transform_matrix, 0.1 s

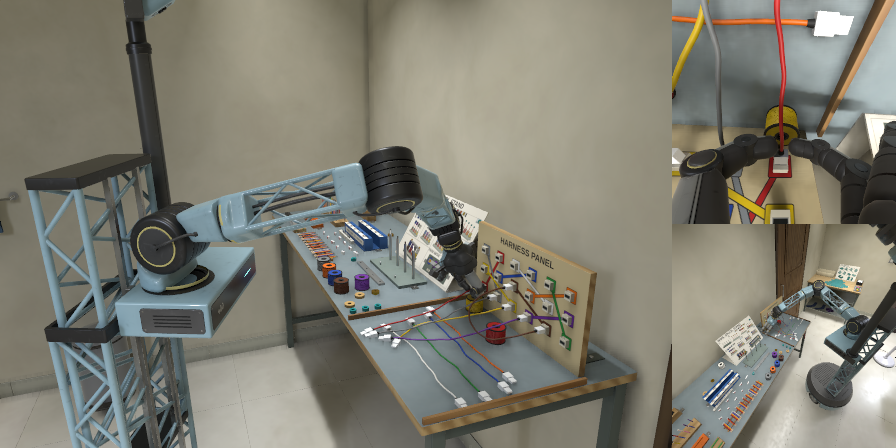R 787 435 62, 35 21 -91, -45 89 4, 12, tips 0 -19 158, 30 125 157, 0 16 160, -30 125 157. Base. Camera 555 -997 719, -12 95 -29, 99 11 -4
matrix: -0.822 -0.446 0.354 0.787 -0.392 0.894 0.215 0.435 -0.413 0.038 -0.910 0.062; gripper: 0.012; thumb: 0.000 -0.019 0.158; index: 0.030 0.125 0.157; middle: 0.000 0.016 0.160; ring: -0.030 0.125 0.157
base: 0.000 0.000 0.000

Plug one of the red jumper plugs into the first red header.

matrix: -0.822 -0.446 0.354 0.788 -0.392 0.894 0.215 0.436 -0.412 0.038 -0.910 0.062; gripper: 0.004; thumb: 0.000 -0.016 0.158; middle: 0.000 0.011 0.160; ring: -0.030 0.125 0.156
